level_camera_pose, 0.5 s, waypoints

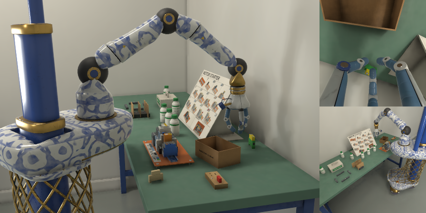R 310 425 1328, 5 100 0, -8 0 100, 23, tips 0 -20 147, 17 9 146, -16 10 146. Base. Camera 516, -1 24 97, 100 2 0
R578606582505600500492500600023t500500500i500500500m500500500 B500500500

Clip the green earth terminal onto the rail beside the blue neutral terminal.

R594610588508600500495500600025t500499500i501501501m499501500
